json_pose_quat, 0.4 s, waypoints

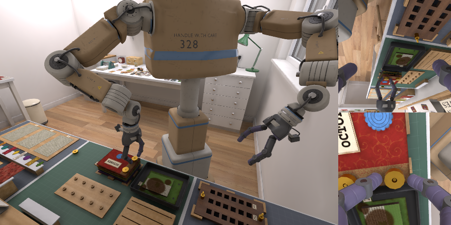R 209 -329 65, -1 0 -100, -64 77 1, 31, tips 0 -24 146, 0 24 146. L 413 35 196, -21 -53 -82, 93 -37 0, 95, tips 0 56 146, 0 -55 147. Base. Camera 735 -343 560, -84 26 -48, 29 96 1
{"right": {"position": [0.209, -0.329, 0.065], "rotation": [0.002, 0.338, -0.941, -0.002], "gripper": 0.031, "thumb": [0.000, -0.024, 0.146], "index": [0.000, 0.024, 0.146]}, "left": {"position": [0.413, 0.035, 0.196], "rotation": [0.170, 0.791, 0.533, -0.248], "gripper": 0.095, "thumb": [0.000, 0.056, 0.146], "index": [0.000, -0.055, 0.147]}, "base": [0.000, 0.000, 0.000]}

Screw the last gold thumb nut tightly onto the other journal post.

{"right": {"position": [0.209, -0.330, 0.065], "rotation": [0.000, 0.727, -0.687, 0.000]}, "left": {"index": [0.000, -0.056, 0.147]}}
